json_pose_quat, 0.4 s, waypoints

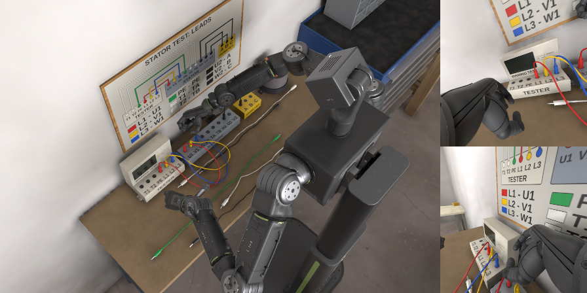R 539 136 1020, -23 61 -76, 85 51 14, 8, tips 14 24 90, 15 54 91, 5 36 62, -8 34 55, -18 33 50. L 399 329 942, 26 -24 -94, -89 -43 -14, 9, tips 14 -24 91, 14 -54 92, 6 -37 62, -8 -34 55, -18 -32 50. Base. Camera -180 704 2383, 37 -38 -85, -72 -70 1
{"right": {"position": [0.539, 0.136, 1.020], "rotation": [0.262, -0.441, -0.828, -0.227], "gripper": 0.008, "thumb": [0.014, 0.024, 0.090], "index": [0.015, 0.054, 0.091], "middle": [0.005, 0.036, 0.062], "ring": [-0.008, 0.034, 0.055], "little": [-0.018, 0.033, 0.050]}, "left": {"position": [0.399, 0.329, 0.942], "rotation": [0.028, 0.828, -0.532, 0.177], "gripper": 0.009, "thumb": [0.014, -0.024, 0.091], "index": [0.014, -0.054, 0.092], "middle": [0.006, -0.037, 0.062], "ring": [-0.008, -0.034, 0.055], "little": [-0.018, -0.032, 0.050]}, "base": [0.000, 0.000, 0.000]}

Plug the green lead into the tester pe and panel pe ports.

{"right": {"position": [0.503, 0.089, 1.050], "rotation": [0.037, -0.394, -0.880, -0.263], "gripper": 0.009, "index": [0.015, 0.055, 0.091], "middle": [0.005, 0.036, 0.063], "little": [-0.017, 0.032, 0.050]}, "left": {"position": [0.380, 0.374, 0.933], "rotation": [-0.056, 0.798, -0.595, 0.071], "middle": [0.005, -0.037, 0.062], "little": [-0.017, -0.033, 0.049]}}
